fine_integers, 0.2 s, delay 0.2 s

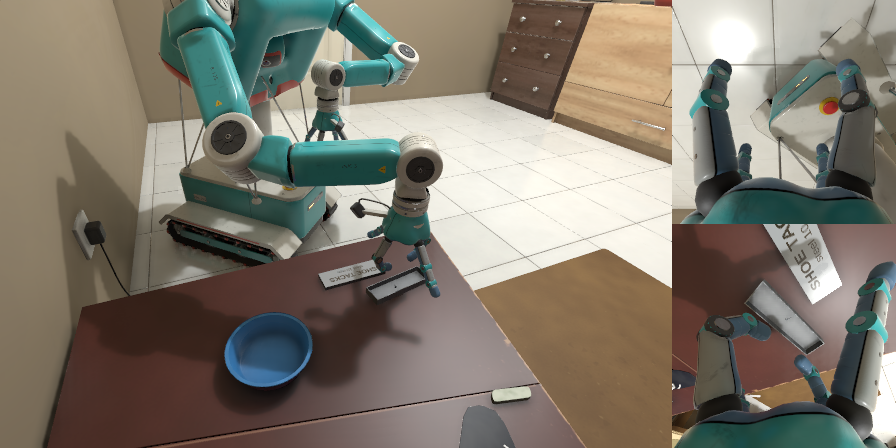R 602 -384 66, 0 0 -100, 60 80 0, 39, tips 0 -27 111, 94 0 111, 0 26 111, -94 0 111. L 289 -17 93, 0 0 -100, 0 -100 0, 126, tips 0 73 123, 73 0 123, 0 -73 123, -73 0 123. Camera 672 -888 496, -31 76 -57, 92 39 2
60183,-38421,6573,-9887,-29773,9,3934,0,-2678,11106,9368,0,11082,0,2596,11113,-9369,0,11081,28915,-1744,9265,31404,4,8,12610,0,7273,12311,7281,0,12308,0,-7280,12308,-7280,0,12308

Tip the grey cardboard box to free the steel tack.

60122,-38277,4992,-10788,-29445,12,2925,0,-2017,10808,9622,0,10852,0,1705,10670,-9622,0,10851,28908,-1745,9234,31404,6,2,12610,0,7274,12311,7281,0,12307,0,-7280,12308,-7280,0,12308
